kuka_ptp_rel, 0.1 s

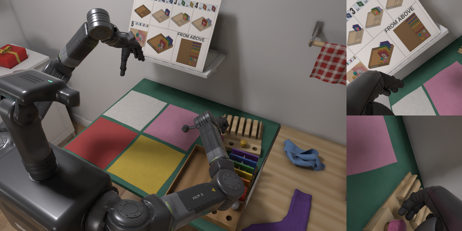R joints 69 27 -68 71 31 -64 17, 674 -203 55, 16 -41 -90, 93 37 0, 44, tips 15 17 125, 24 76 126, 6 77 125, -10 40 66, -21 39 60. L joints 101 23 -50 92 61 -115 52, 514 117 423, 0 0 -100, -100 0 0, 96, tips 15 12 123, 21 -106 124, 4 -106 125, -13 -107 122, -28 -104 102. Torso joints 261. Base. Camera -153 -475 956, 63 40 -67, 51 -86 -3

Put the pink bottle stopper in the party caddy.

R: PTP_REL {A1 -0.08, A2 -0.19, A3 -0.04, A4 -0.34, A5 -0.11, A6 0.21, A7 0.01}
